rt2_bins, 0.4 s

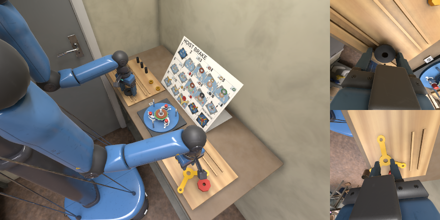R 411 -345 80, 0 0 -100, 100 -1 0, 30. L 383 191 31, 0 0 -100, 50 -87 0, 71. Base. Camera 210 -524 790, 30 52 -80, 86 -51 -1

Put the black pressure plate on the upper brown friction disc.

0 128 128 128 128 128 128 174 128 128 128 128 128 128 129 128 128 128
